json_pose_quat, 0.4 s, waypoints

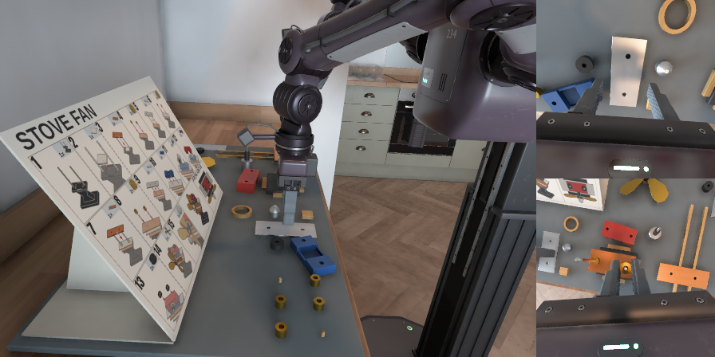R 456 -36 202, 44 11 -89, 25 -97 0, 15. L 455 205 59, 1 0 -100, 0 -100 0, 62. Base. Camera 499 789 381, 0 -91 -40, -100 -2 5
{"right": {"position": [0.456, -0.036, 0.202], "rotation": [0.028, -0.964, -0.123, -0.232], "gripper": 0.015}, "left": {"position": [0.455, 0.205, 0.059], "rotation": [0.002, -1.000, 0.001, -0.003], "gripper": 0.062}, "base": [0.000, 0.000, 0.000]}

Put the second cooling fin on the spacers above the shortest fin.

{"right": {"position": [0.456, -0.036, 0.159], "gripper": 0.000}, "left": {"position": [0.455, 0.205, 0.054]}}
